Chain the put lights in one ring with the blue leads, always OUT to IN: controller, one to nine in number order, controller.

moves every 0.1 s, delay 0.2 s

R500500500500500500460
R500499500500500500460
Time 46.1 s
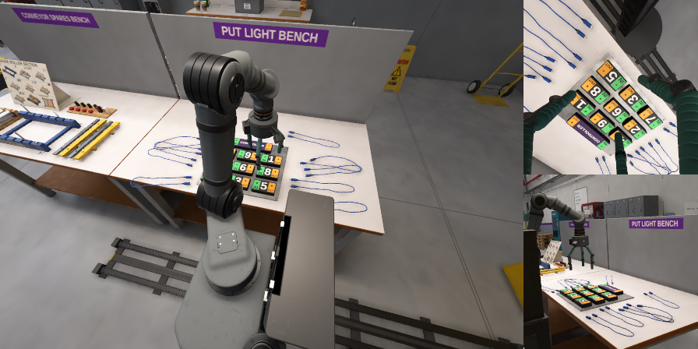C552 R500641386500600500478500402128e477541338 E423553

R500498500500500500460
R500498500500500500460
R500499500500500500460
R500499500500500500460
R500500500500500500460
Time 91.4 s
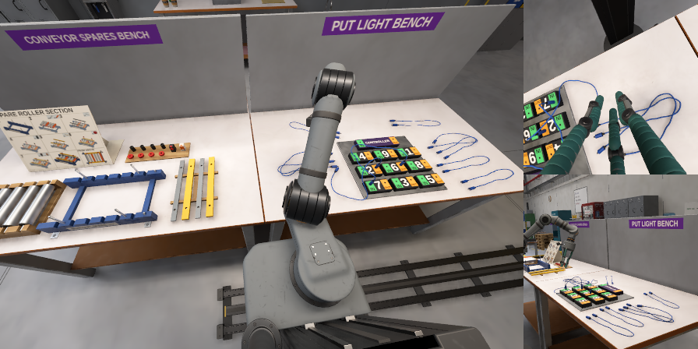C555 R563657383521589460414497449029e536563362 E492555

R483500486496473483500
R485500491499473483500
R486499495501473484500
R485499498503472485500
R482500501505472487500
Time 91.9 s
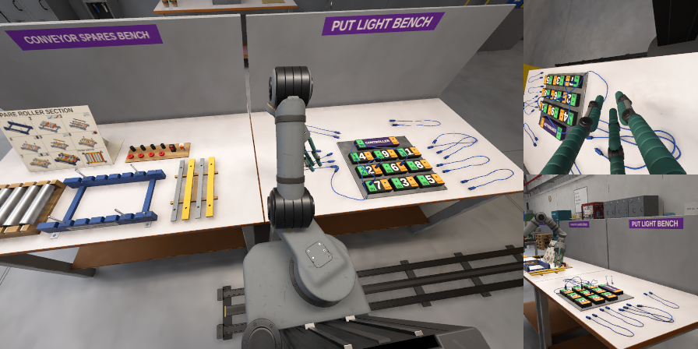C555 R554657376564573477451516414029e509558354 E492555

R478501503506472488500
R476501505507472490500
R475500506508472491500
R472499504508473493500
R469499503508474495500e470508482
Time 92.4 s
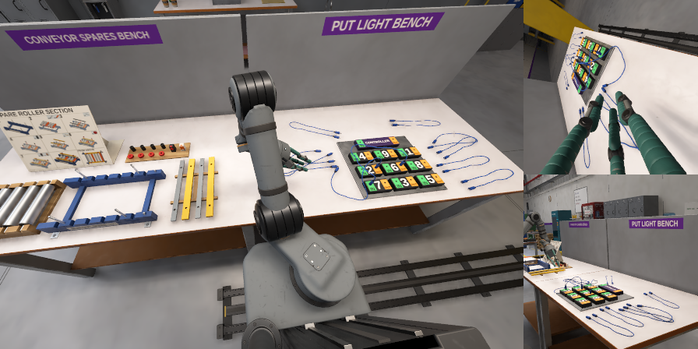C555 R542657378578557524505532406029e489558345 E492555

R471499502507478497500e479509477
R475499500506482498500e488508475
R480499501505485499500e495507477
R484499501504488499500e498506483
R489500501502491499500
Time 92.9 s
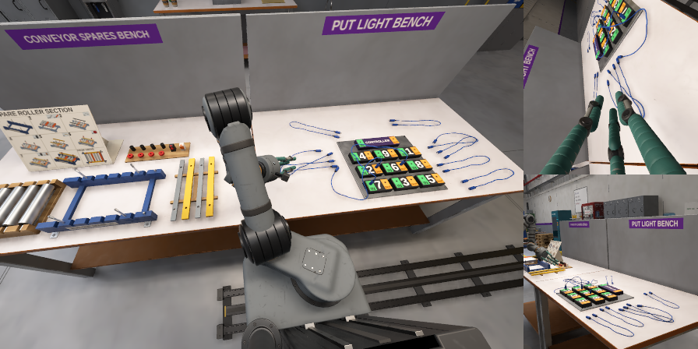C555 R528656379565548559542542420029e480562333 E492555

R494500501
hold
hold
R500500500
hold
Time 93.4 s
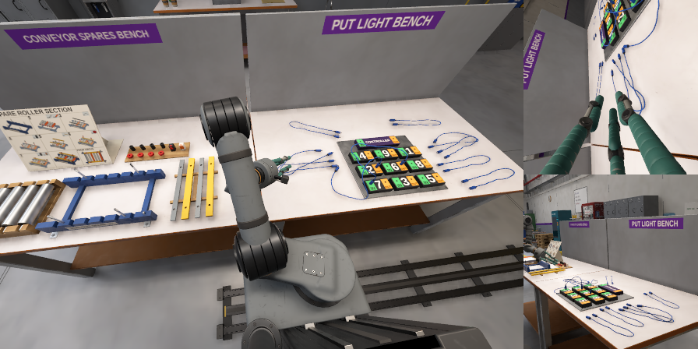C555 R525655379560546565549543424029e479562330 E492555

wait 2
B500499500
B500492500
B500480500
B499467500
B499455500
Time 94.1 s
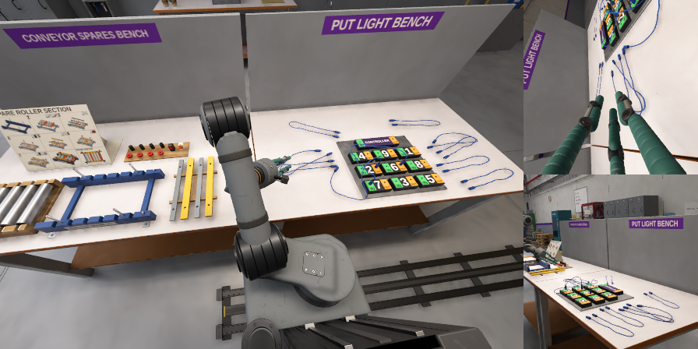C555 R525655379561546565549543424029e481562330 E492555

B500446500
B499441499
B499438499
B499438500
B499442500
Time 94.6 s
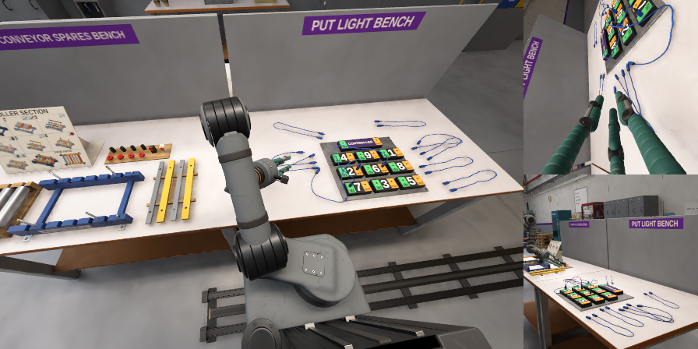C555 R525655379561546565549543424029e479562330 E492555

B500449500
B500457500
B499468500
B499481499
hold
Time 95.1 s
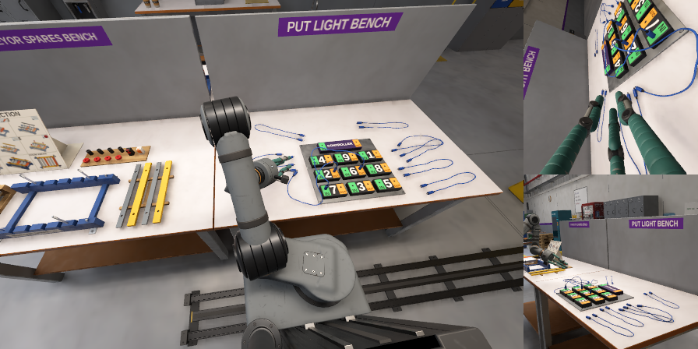C555 R524655378560546565549543424029e479562330 E492555

hold
hold
hold
hold
hold
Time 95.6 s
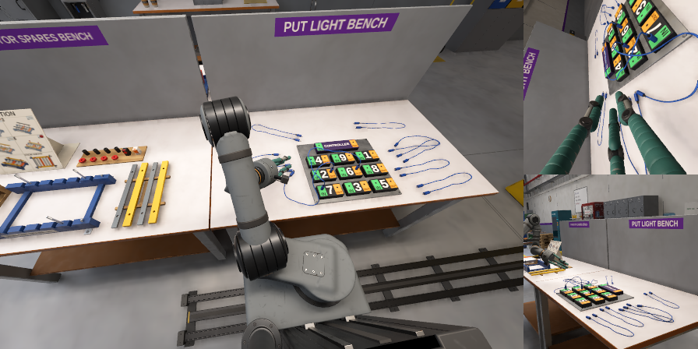C555 R525655379561546565549543424029e479562330 E492555

hold
hold
hold
hold
hold
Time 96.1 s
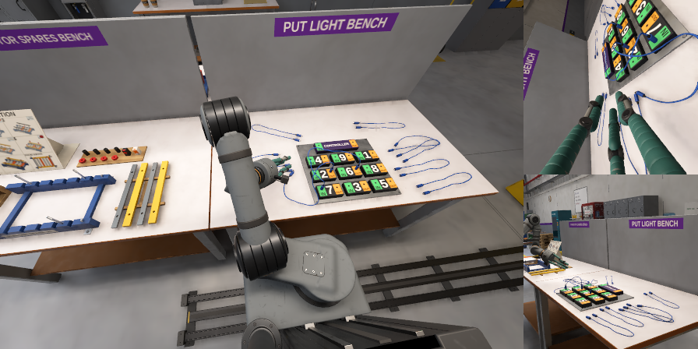C555 R525655379561546565549543424029e479562330 E492555

R500500501501501500500
R501499503501502501500
R501499504501502501500
R501498505502503501500
R501498506503504501500e497501509
R501498507504504502500e496501512
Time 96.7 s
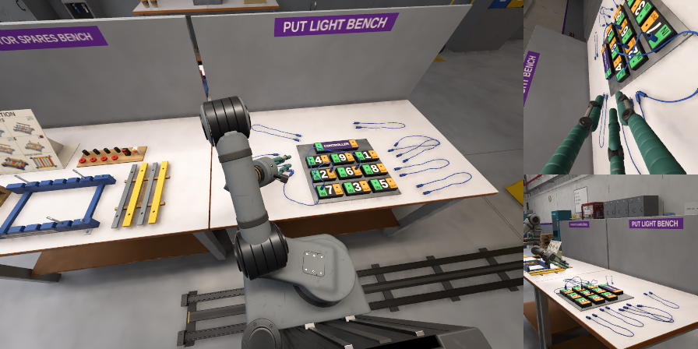C555 R525655380562545564546545423029e479562330 E492555

R502499508504505502500e498500511
R502498508504506503500e498501509
R503498508505506503500e499499509
R503497509506507503500e498501510
R503498509506507503500e498501511
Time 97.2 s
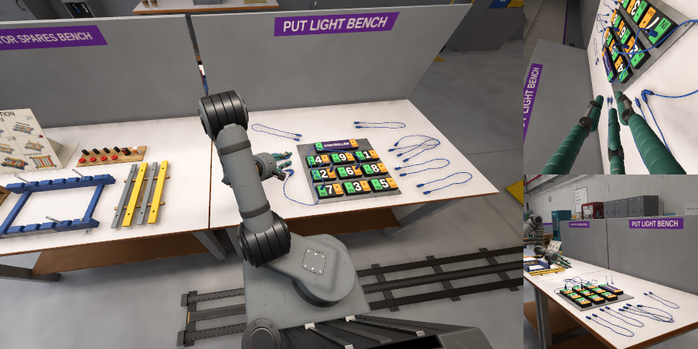C555 R526653384567543561536553423029e478562336 E492555

R504499509506508504500e499502513
R505499508506508504500e500502512
R505499507506509505500e501502512
R504500506507509505500e501501511
R505501506508510506500e503502510
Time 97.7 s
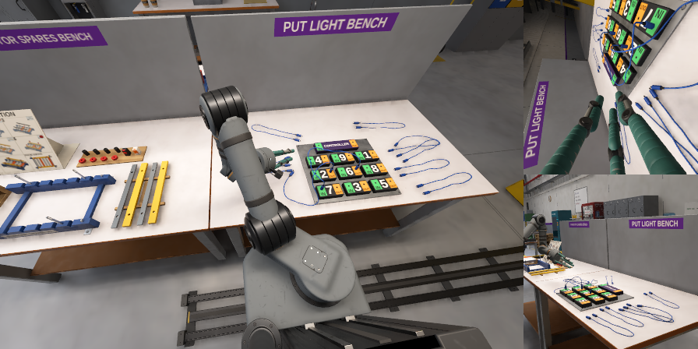C555 R528653388572542556521563425029e477563341 E492555

R506501504508510506500e504501509
R506502502508510506500e505501509
R506503500508510506500e506501508
R506504499507510506500e508501506
R505504498506510506500e508500505
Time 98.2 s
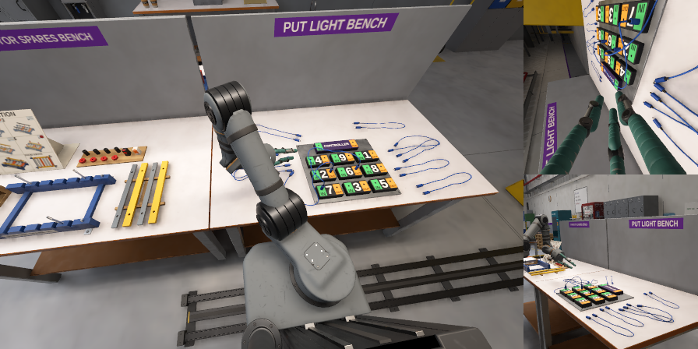C555 R531654390578542547498576435029e479564347 E492555

R504505497505507506500e508501503
R501505497503503504500e509501499
R500505499500500502500e509502498
R499504501497496500500e506502497
R496503502495491498500e507501493
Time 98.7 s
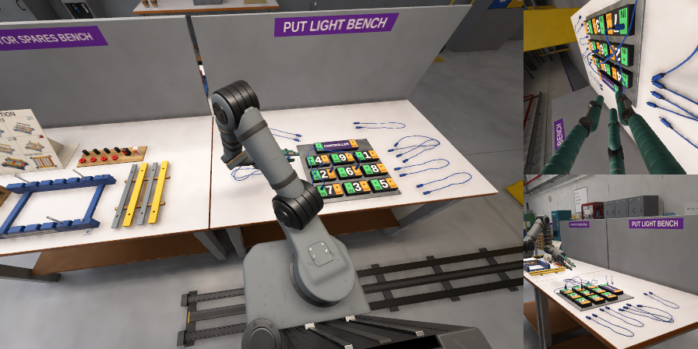C555 R533656389579546542485580441029e483565348 E492555

R495502501494488496500e507502490
R496502501493487495500e507502489
R495502500493487495500e506502488
R495502498493487495500e506502487
R496502497493487494500e508502486
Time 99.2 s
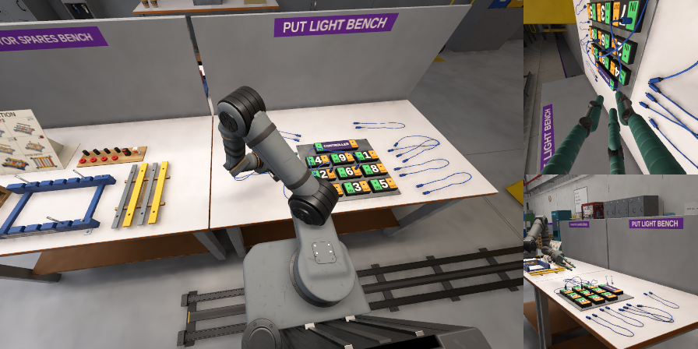C555 R531658389572545552504573432029e487566343 E492555

R497502495493488494500e510502485
R497502494494488495500e510500484
R496502493495488495500
R496501492495489494500e508501484
R496501491495490494500e512502482
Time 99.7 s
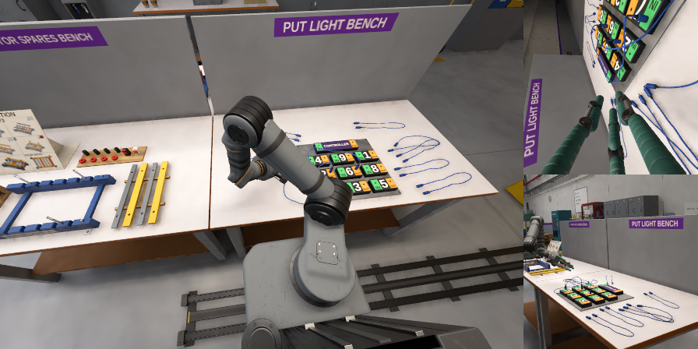C555 R529659387563545564528563428029e490567335 E492555

R499501490495491495500
R498501490496491496500
R496502491497492496500
R497502491497493495500
R498501491497493496500
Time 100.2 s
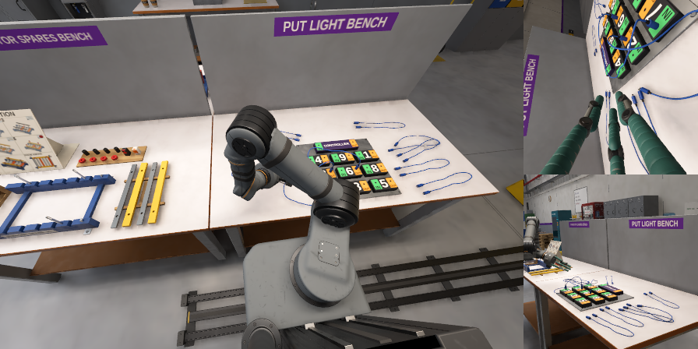C555 R528659381555544571547554430029e492567327 E492555

R498501492497494497500
R498501493498495497500
R498501493498496497500
R499500494498496497500
R500500495499497498500
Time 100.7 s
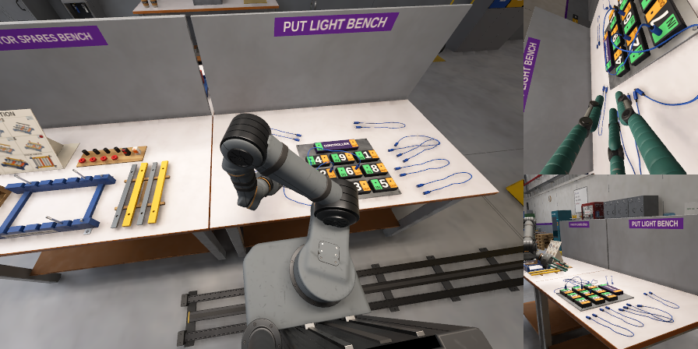C555 R526659377550544575558547434029e490568321 E492555

R499500497499498499500
Re531502491
R500500499
hold
hold
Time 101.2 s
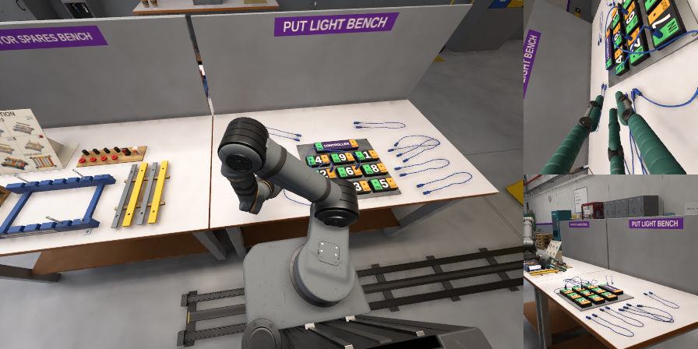C555 R526659375548544576561545435029e489568319 E492555

Re531503493
Re537504492
hold
R499501501
R497508501
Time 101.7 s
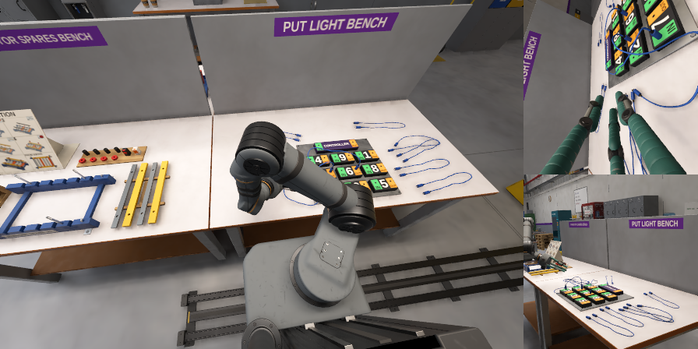C555 R526660376548544576561545435029e497569317 E492555

R500517500
R501533500
R499548500500499500500
R499547500
R500533500
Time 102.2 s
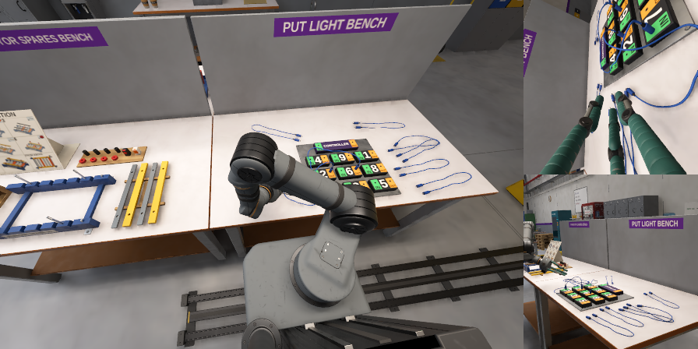C555 R526673376548543576562545435029e491582318 E492555

R500518500
hold
hold
hold
hold
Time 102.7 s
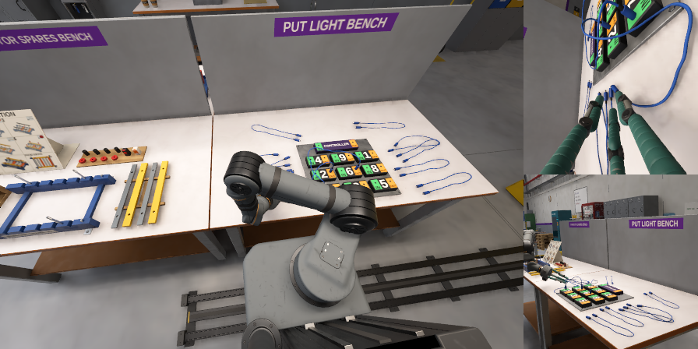C555 R526683376548544576562545436029e488592319 E492555

R505503506500502500500
R510507514500504500500
R516511523499506500500
R519514527499507500500
R516514522500505500500
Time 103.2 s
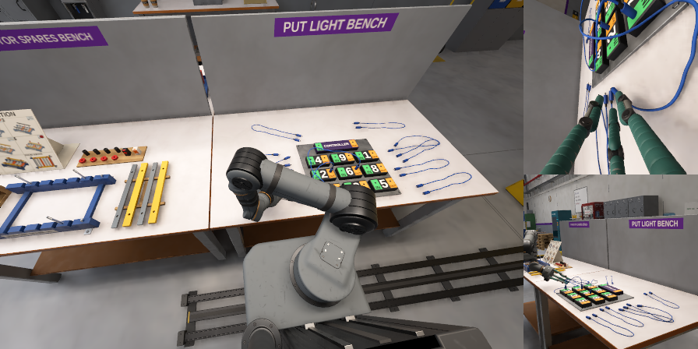C555 R530686381552544573558545432029e490594327 E492555

R510511514
R505507507
R503504503
R501502502
hold
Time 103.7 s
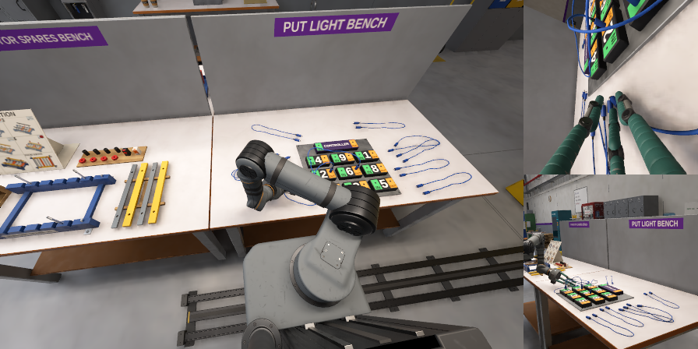C555 R535691388555544571555544429029e494599336 E492555

hold
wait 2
R500501500
R500502500
R500502500
R500502500
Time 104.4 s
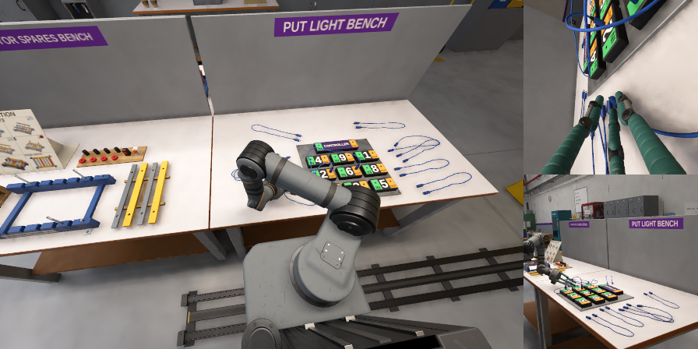C555 R535691389555544571555545429029e494600336 E492555

R500502500
R500500500
hold
hold
hold
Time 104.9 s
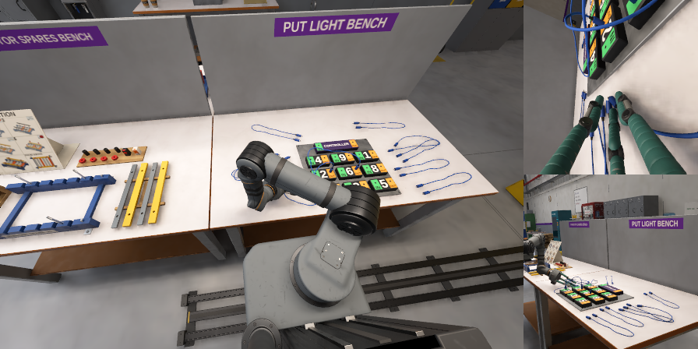C555 R535692389555544571555545429029e494600336 E492555

hold
hold
R499502500500501500478
R499503501
hold
R498502502
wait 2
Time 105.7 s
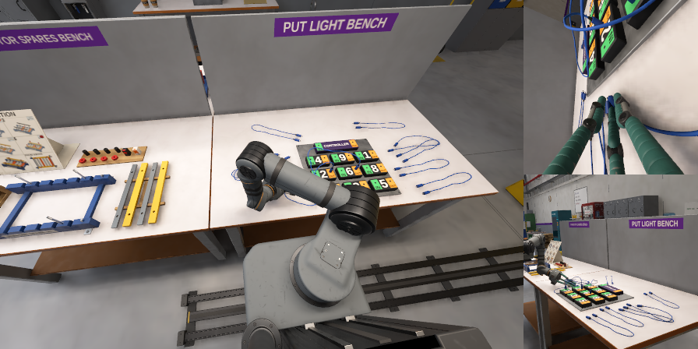C555 R535692389556544570554545429018e494601336 E492555

hold
R497500498
R495499494
R492495490500499501500
R491491487
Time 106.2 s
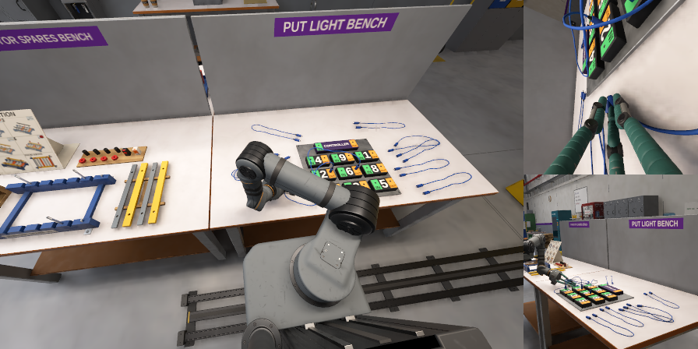C555 R534692388556544570555545429016e492601335 E492555

R494482488499501502500
R499471492498503505500
R508458496495505509500
R515450497492506513500
R522450496490508517500
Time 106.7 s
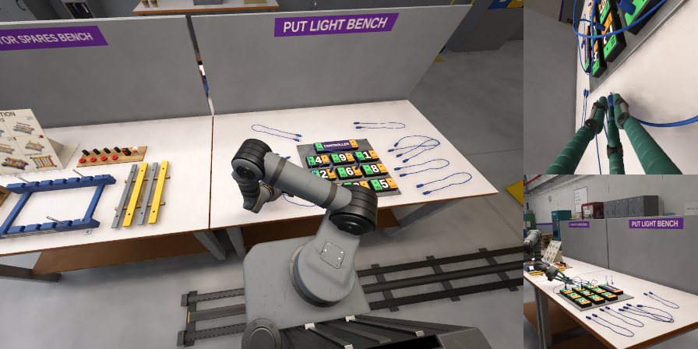C555 R532682383554549569551546427016e498582330 E492555

R528455496489509519500
R539470494487511521500
R547485492486511522500
R547495492487510522500
R544499492488509520500e560486485
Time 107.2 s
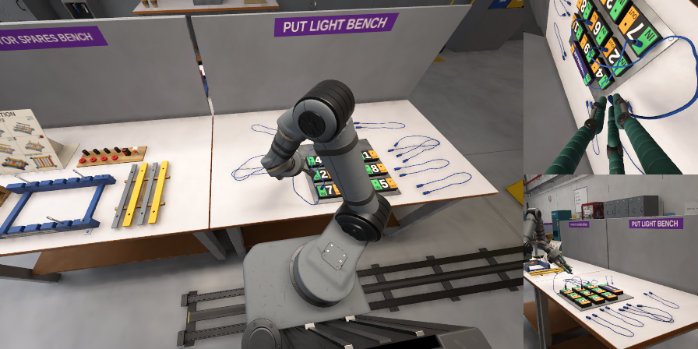C555 R547660380540579547522542412016e540548325 E492555

R539500493489508518500e547492489
R533499494491507516500
R528499496492506514500
R527500495492506512500
R531501494491506514500e534509501
